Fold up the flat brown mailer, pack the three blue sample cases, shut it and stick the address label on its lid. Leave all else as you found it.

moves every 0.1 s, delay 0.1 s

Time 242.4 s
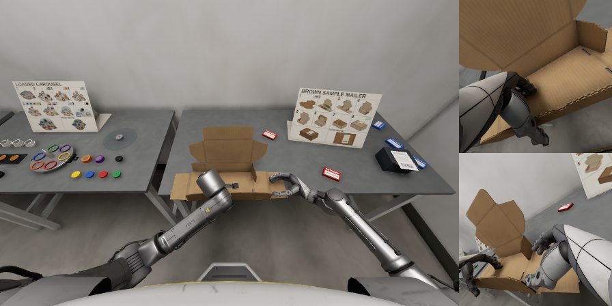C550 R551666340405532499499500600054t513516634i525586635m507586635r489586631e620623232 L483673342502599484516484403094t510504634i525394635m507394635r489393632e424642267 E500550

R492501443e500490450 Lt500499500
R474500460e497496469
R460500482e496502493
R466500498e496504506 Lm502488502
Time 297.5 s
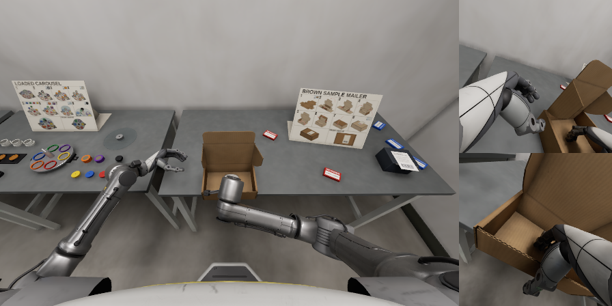C550 R497674341500600491506509599083t511502634i525600636m506600635r489601631e576634285 L446643361587550503503500400047t514481634i525417635m507417635r489416631e384629249 E500550

R505509498
R504503498
R503500502
R501503509496500501500m499506501
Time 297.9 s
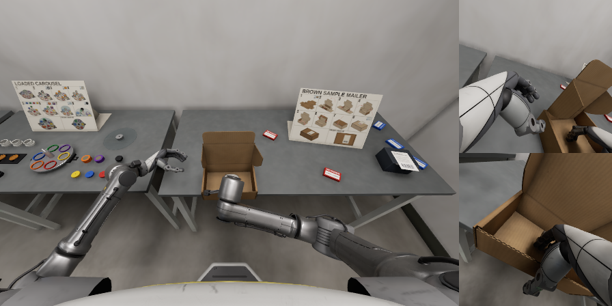C550 R497674340500599490506510599083t511502634i525600636m507601636r489601631e576634285 L446643361587550503503500400048t513481634i525417635m507417635r489416631e383629249 E500550

R500505517497499501500
R500506523
R501506526m500509500
R502506528498501501500t500501500e495492517
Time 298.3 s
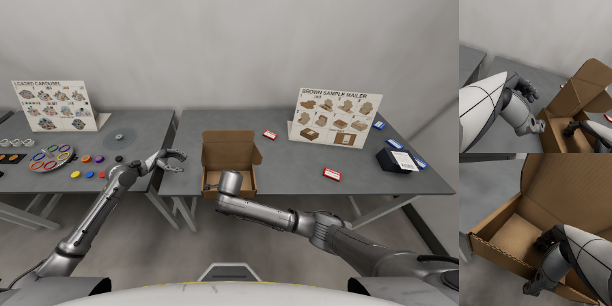C550 R496673346500599488505512599082t511501634i525600636m506598637r489601631e574633289 L446643361587550503503500400048t513481634i525417635m507417635r489416631e383628249 E500550

R502505527m501509500
R502504526498501501500m501509500
R502501518t500502500m501510500
R503495504
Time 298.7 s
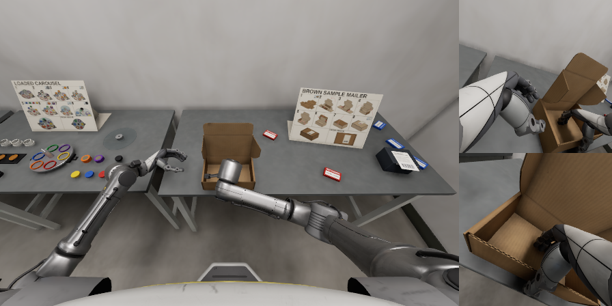C550 R496673357500599488506512599083t510501634i525600636m506599636r489601631e572629295 L446643361587550503503500400048t513481634i525417635m507417635r489416631e383628249 E500550

R503492495
R502493494m500499499
Rt500499500m500494499
Rm500493500
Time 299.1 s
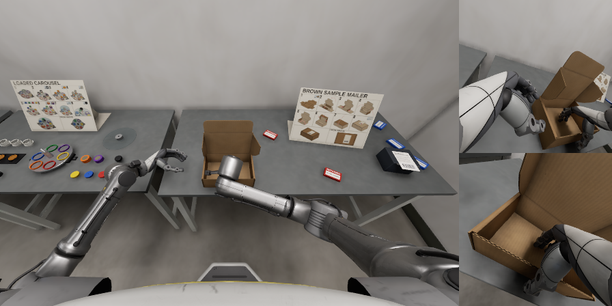C550 R496671357499599487506513599085t511503634i525600636m507607636r489601631e572629294 L446643360587550502503500400048t513481634i525417635m507417635r489416631e383628248 E500550

hold
Rm500498500
hold
R502499498
